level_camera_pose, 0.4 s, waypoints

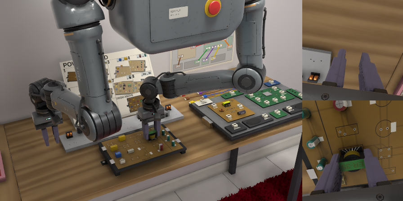R -16 802 1167, 0 100 0, -89 0 -45, 39. L -381 747 1058, 0 100 0, -89 0 -45, 25. Base. Camera 840, -1 49 87, 100 2 0
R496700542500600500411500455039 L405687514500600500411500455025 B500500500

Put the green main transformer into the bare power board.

R496701542500600500411500455000 L405687515
